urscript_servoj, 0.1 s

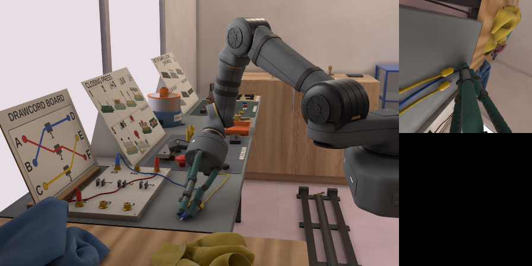R joints -27 69 56 106 30 75 25, 516 68 20, 15 79 -59, -80 45 40, 15. Torso joints 699. Base. Camera 297 1024 457, 18 -95 -25, -98 -19 0
servoj([-0.4770, 1.1989, 0.9830, 1.8574, 0.5223, 1.3100, 0.4384])
rq_move(225)
set_torso([0.699])
set_base([0.000, 0.000, 0.0000])

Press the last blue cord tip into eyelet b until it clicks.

servoj([-0.4873, 1.2045, 0.9410, 1.8743, 0.5170, 1.3022, 0.4447])
rq_move(255)
